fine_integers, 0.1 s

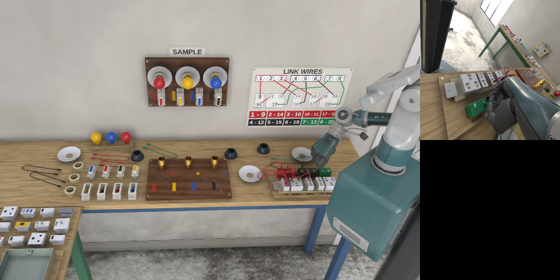R 369 -304 905, 1 5 -100, -8 100 4, 0, tips 18 41 104, 19 52 106, 7 43 68, -10 40 61, -21 39 55. Base. Camera -182 772 1916, 59 -51 -63, -63 -78 3
36904,-30355,90469,-1204,31270,708,0,1797,4137,10427,1933,5245,10562,655,4347,6848,-966,4007,6064,-2072,3920,5459,0,0,0

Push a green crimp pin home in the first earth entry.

36657,-30460,89101,-1228,31326,668,33,2300,6649,8487,2534,2823,8787,655,4347,6548,-972,4019,5849,-2072,3920,5258,-2,-4,0
